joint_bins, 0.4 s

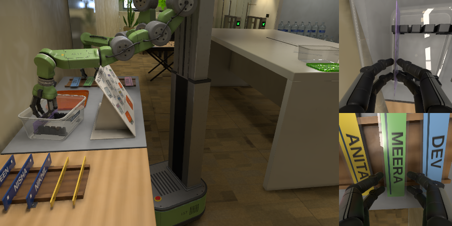R joints 54 -1 59 34 37 -111 4, 356 -572 891, 0 0 -100, 93 -37 0, 51, tips 18 -33 147, 18 33 147, -18 34 147, -18 -33 147. L joints -8 39 18 32 33 -92 3, 697 81 923, 19 -13 -97, -82 52 -23, 5, tips 19 10 147, 18 -11 147, -18 -11 147, -18 10 146. Torso joints 814. Base. Camera 694 1243 1410, -44 -80 -41, -88 47 3

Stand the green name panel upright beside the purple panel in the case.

128 130 122 127 125 134 125 102 128 128 128 128 128 128 128 128 128 128 128 128 128 128 128 128 128 128 128 28 128 131 128 128 125 128 128 125 128 128 132 128 128 128 128 128
